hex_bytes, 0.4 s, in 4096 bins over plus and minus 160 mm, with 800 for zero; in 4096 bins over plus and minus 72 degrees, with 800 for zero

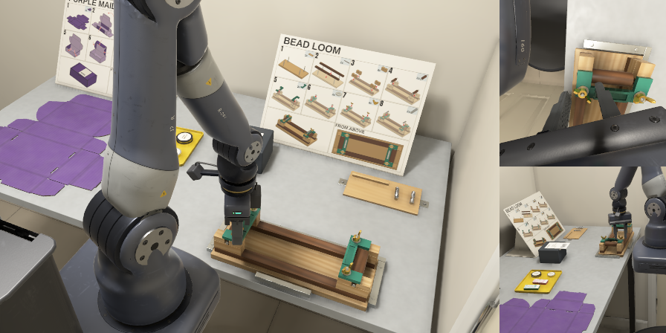R -12 696 636, 0 100 -1, -1 1 100, 39. Base. Camera 789, 1 64 77, 100 -2 0

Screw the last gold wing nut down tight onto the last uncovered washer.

7F58057FC805805512FF8800800800
